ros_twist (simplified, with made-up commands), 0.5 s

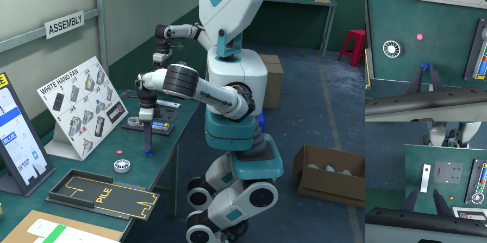R 341 -280 108, 0 0 -100, 33 94 0, 48. L 363 172 44, 0 0 -100, 0 -100 0, 26. Base. Camera 235 1311 755, 0 -88 -47, -100 -2 4

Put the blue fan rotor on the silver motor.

right_twist: {linear: {x: -0.001, y: -0.001, z: 0.000}, angular: {x: 0.00, y: 0.00, z: 0.00}}
right_gripper: {position: 0.048}
left_twist: {linear: {x: 0.004, y: -0.003, z: -0.044}, angular: {x: 0.00, y: 0.00, z: 0.00}}
left_gripper: {position: 0.026}
cmd_vel: {linear: {x: 0.000, y: 0.000}, angular: {z: 0.000}}
